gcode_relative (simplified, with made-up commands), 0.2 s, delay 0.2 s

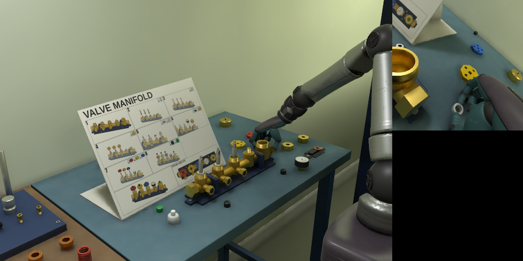R 548 -168 -5, -5 13 -99, 94 34 0, 6, tips 18 31 106, 18 61 107, 7 44 71, -10 40 63, -21 39 57. Base. Camera -229 935 632, 65 -65 -38, -71 -70 -1

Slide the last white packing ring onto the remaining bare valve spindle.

G91 G1 X-1.9 Y7.7 Z24.6 A0.0 B0.0 C0.0 S2.9
M100 (thumb) 0.1 -3.0 1.4
M100 (index) -0.2 1.6 1.0
M100 (middle) 0.0 0.1 -2.0
M100 (ring) 0.1 -0.1 -1.8
M100 (little) -0.7 0.6 -1.1
